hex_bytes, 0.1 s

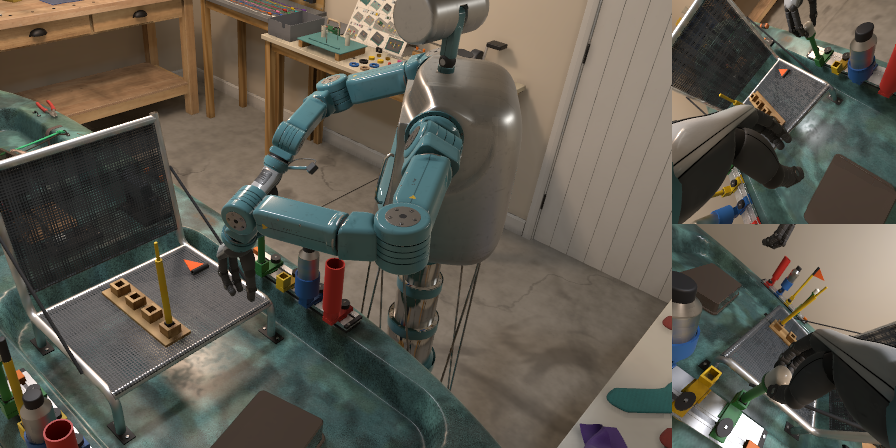R -132 895 1335, 0 100 -3, -68 -3 -73, 22, tips 16 28 124, 24 66 125, 5 65 125. L -133 820 971, 20 95 -24, 62 -31 -72, 40, tips 15 -19 124, 24 -74 125, 6 -74 126. Base. Camera 1066, 4 55 83, 100 -6 0

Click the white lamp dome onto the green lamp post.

7F78027B5800800800EC2800800800800800800800800800800800800800800800961800800800800800800800800800800800800
